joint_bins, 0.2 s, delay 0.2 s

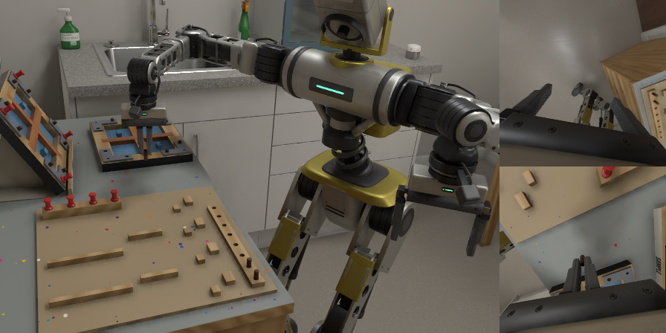R joints 100 90 -103 118 -91 88 -25, 332 -403 101, 0 0 -100, 80 -60 0, 8. L joints 108 85 -91 120 -80 104 -119, 330 370 204, 0 0 -100, 42 -91 0, 110. Torso joints 370. Base. Camera 1069 597 671, -68 -58 -45, -67 74 6

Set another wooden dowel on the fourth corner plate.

145 138 115 107 125 132 123 0 128 128 128 128 128 129 128 255 127 128 128 128
